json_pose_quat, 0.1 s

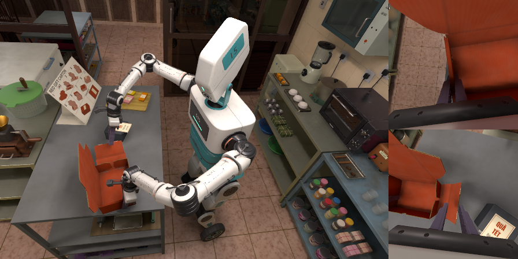R 547 -229 139, 27 15 -95, -2 -99 -16, 34. L 549 108 20, 26 -1 -97, -2 -100 0, 9. Base. Camera 502 643 1073, -33 -62 -71, -92 38 9
{"right": {"position": [0.547, -0.229, 0.139], "rotation": [0.076, -0.988, 0.018, -0.134], "gripper": 0.034}, "left": {"position": [0.549, 0.108, 0.020], "rotation": [0.002, 0.991, -0.011, 0.131], "gripper": 0.009}, "base": [0.000, 0.000, 0.000]}

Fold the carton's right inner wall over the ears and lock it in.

{"right": {"position": [0.545, -0.276, 0.128], "rotation": [0.128, -0.983, 0.025, -0.131]}}
